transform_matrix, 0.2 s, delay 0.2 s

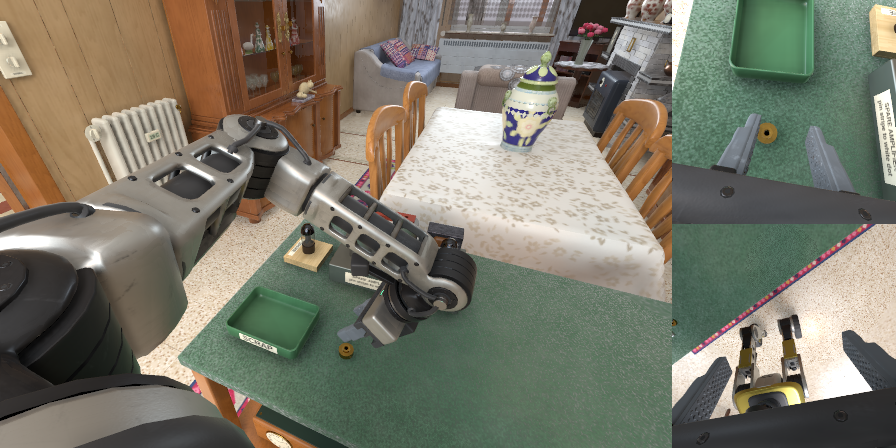R 370 -162 1257, 0 0 -100, 0 -100 0, 110. L 367 288 853, -15 58 -80, 97 25 0, 46. Base. Head 45 35. Camera 102 63 1300, 57 58 -57, 71 -70 0
right matrix: 1.000 0.000 0.000 0.370 0.000 -1.000 0.000 -0.162 0.000 0.000 -1.000 1.257; gripper: 0.110
left matrix: -0.201 0.969 -0.146 0.367 0.775 0.248 0.581 0.288 0.599 0.004 -0.800 0.853; gripper: 0.046
base: 0.000 0.000 0.000
head: 0.793 0.612

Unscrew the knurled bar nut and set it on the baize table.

left matrix: 0.021 1.000 0.011 0.352 0.768 -0.023 0.640 0.280 0.640 -0.005 -0.768 0.835
